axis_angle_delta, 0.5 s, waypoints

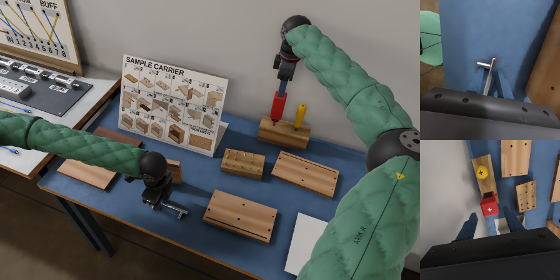R 1021 -147 259, 0 0 -100, -100 -5 0, 58. L 585 124 13, 0 0 -100, 100 -1 0, 28. Base. Camera 181 -216 931, 60 24 -76, 37 -93 0

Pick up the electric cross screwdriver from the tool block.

right position: 0.0 0.1 -1.8; rotation: -0.05 0.07 1.00 1.0
left position: 0.0 0.0 0.0; gripper: 0.0
base: 0.0 0.0 0.0
